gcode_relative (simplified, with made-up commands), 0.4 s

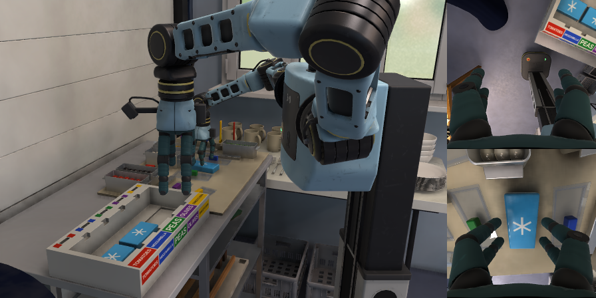R 334 -641 58, 0 0 -100, -43 -90 0, 62, tips 19 -39 131, 19 39 131, -19 39 131, -19 -39 131. L 347 220 338, 0 0 -100, 0 -100 0, 112, tips 19 66 131, 19 -66 131, -19 -66 131, -19 66 131. Base. Camera 279 931 619, -2 -95 -32, -100 1 1

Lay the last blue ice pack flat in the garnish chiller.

T1 G91 G1 X0.0 Y0.0 Z-20.3 A0.0 B0.0 C0.0 S62.3
